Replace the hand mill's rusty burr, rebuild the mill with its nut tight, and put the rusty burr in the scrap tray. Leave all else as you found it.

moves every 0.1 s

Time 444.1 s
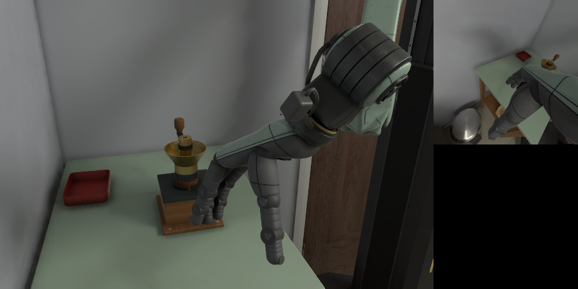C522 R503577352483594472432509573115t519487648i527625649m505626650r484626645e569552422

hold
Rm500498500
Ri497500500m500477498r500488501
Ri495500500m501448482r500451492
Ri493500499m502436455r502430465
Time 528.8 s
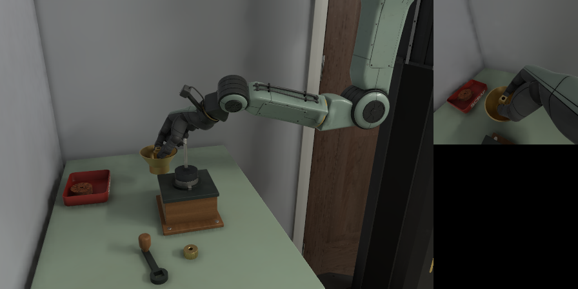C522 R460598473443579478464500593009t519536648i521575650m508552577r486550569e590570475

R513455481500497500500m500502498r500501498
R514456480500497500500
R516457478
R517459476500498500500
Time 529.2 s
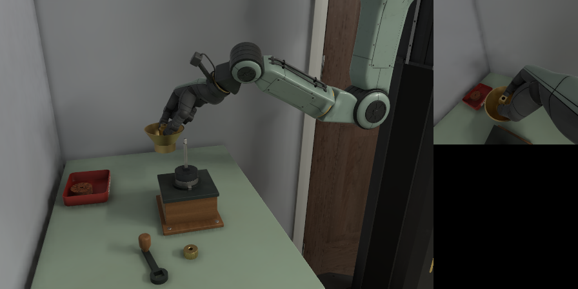C522 R466579464443579476461500592010t519536648i521575650m508554575r486551568e589570474

R518462473500497500500
R519465472500497500500
R520472472500497500500
R519480474
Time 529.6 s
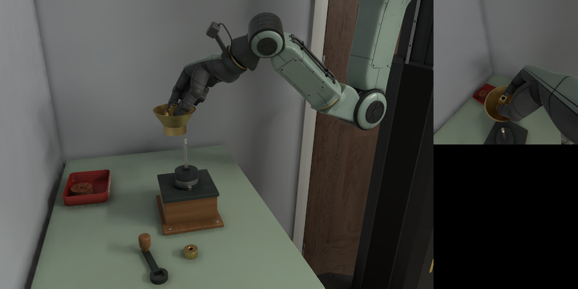C522 R474564452444579475458499591010t519536648i521575650m508554575r486551568e587570472

R515491479499498499500
R510499484
R506503490
R504504495500499500500
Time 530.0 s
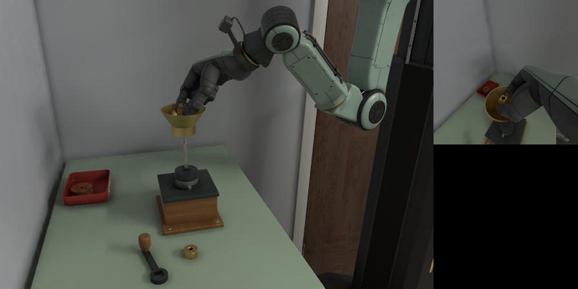C522 R479563445445579473456500590010t519536648i521575650m508554575r486551568e587570471

R502503498
hold
hold
hold
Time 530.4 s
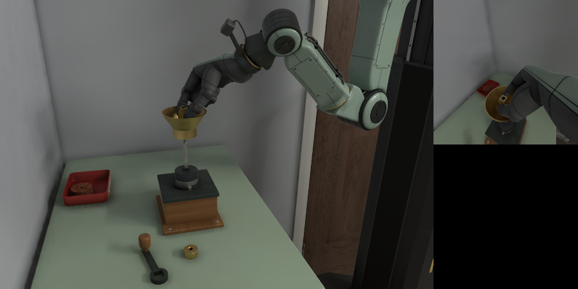C522 R480564444445579473456500590010t519536648i521575650m508554575r486551568e587570472

R501501500
R501503500
R500506499
R500510499499501500500
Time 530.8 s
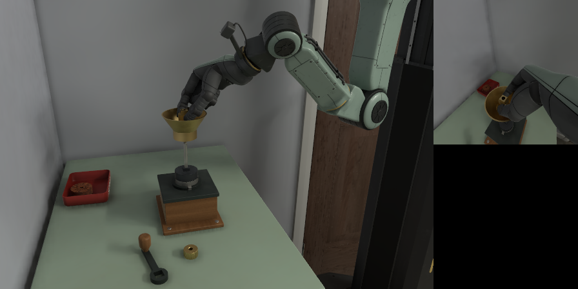C522 R480565444445579473456500590010t519536648i521575650m508554575r486551568e588570472

R500517500
R501523500500500500500
R501528501
R501529500
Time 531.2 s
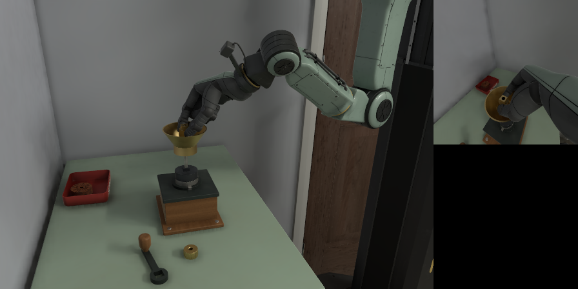C522 R480575444445579473456501590010t519536648i521575650m508554575r486551568e593570475

R501524500
R500516500
R500510500
R501507500t503511498r500501500
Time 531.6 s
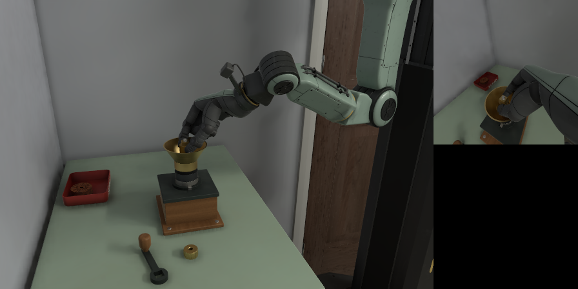C522 R480584444445579473456501590010t519536648i521575650m508554575r486551568e596570477

R501505500
R500503500
R500501500
hold
hold
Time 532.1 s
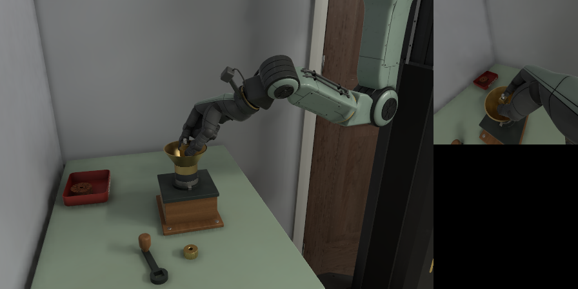C522 R480585444445579473456501590010t520536649i521575650m508554575r486552568e596570478

R500500500t501506499i501494499
R500500500500500501500t499500500i500499500
Rt500499500i500501500
hold
Rt500499500i500501500
Rt500499500
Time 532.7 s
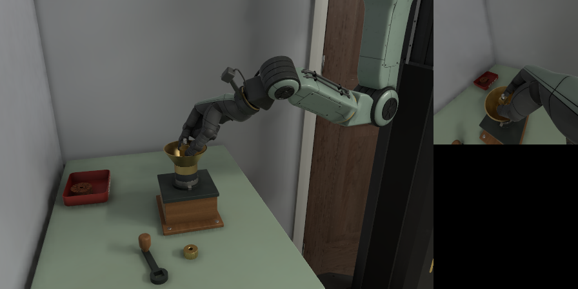C522 R480585444444578473456500590013t520534649i521577651m508554575r486552568e597570478

Rt500495500i499505500m500500501r500500501
Rt500493499i499509499m500500502r500498505
Ri499507499m500498508r500499506
Rt500497500m500498510r500499506
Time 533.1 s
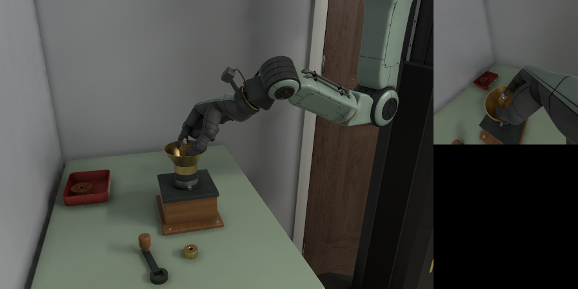C522 R480585444444578473456500590022t520527648i520585650m508553581r486551573e597570478

Rm500498509r500499506
R500496500m500499505r500498505
R500490500t500501500m500500503r500498504
R500481500m500501502
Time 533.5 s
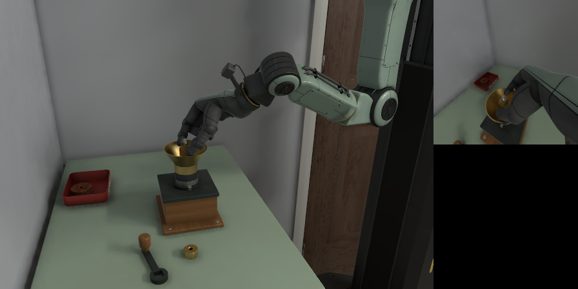C522 R480582444444579473456500590022t519527649i520585650m508551588r486548579e596570478

R500474500m500501502
R500478500r500500501
R500487500
R499494500
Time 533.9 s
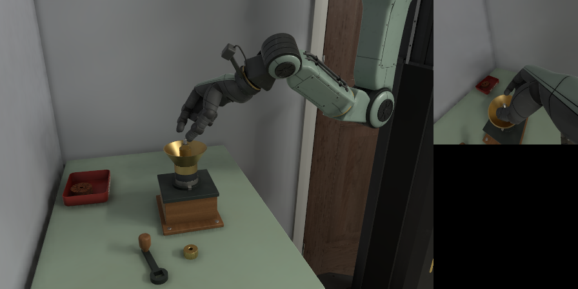C522 R480574444444578473456500590022t519527649i520585650m508552589r486548580e593570476

hold
hold
hold
Rt500497500i500504501
Rt500487502i499516502
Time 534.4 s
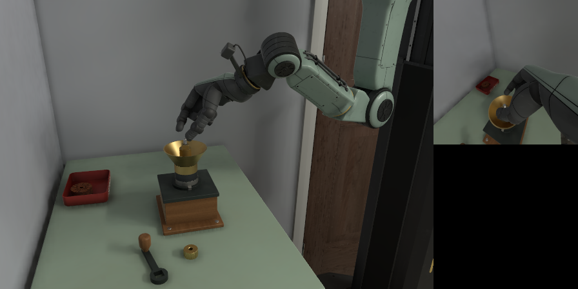C522 R480574444444578473456500590025t519526649i520588650m508552589r486548580e593570475

Rt500472502i499529501
Rt500466499i500530499
Rt500473496i501523496
hold
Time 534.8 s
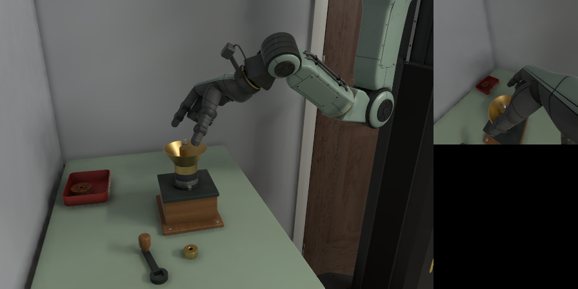C522 R480574444444578473456500590078t519490648i519622649m508552589r486548580e593570475

hold
Ri500502500
hold
hold
